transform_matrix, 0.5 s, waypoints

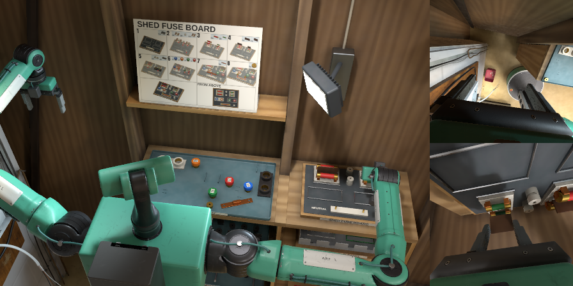R 584 -691 90, 76 -1 -65, 1 100 0, 49. L 499 476 342, 0 0 -100, 0 -100 0, 110. Base. Camera -673 -312 1387, 71 12 -69, 15 -99 -2
right matrix: -0.646 0.014 0.763 0.584 0.009 1.000 -0.011 -0.691 -0.763 0.000 -0.646 0.090; gripper: 0.049
left matrix: 1.000 0.000 -0.002 0.499 0.000 -1.000 0.000 0.476 -0.002 0.000 -1.000 0.342; gripper: 0.110
base: 0.000 0.000 0.000

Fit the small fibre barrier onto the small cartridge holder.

right matrix: -0.632 0.014 0.775 0.583 0.007 1.000 -0.013 -0.691 -0.775 -0.003 -0.632 0.078; gripper: 0.039
left matrix: 1.000 0.000 -0.001 0.499 0.000 -1.000 -0.001 0.476 -0.001 0.001 -1.000 0.342
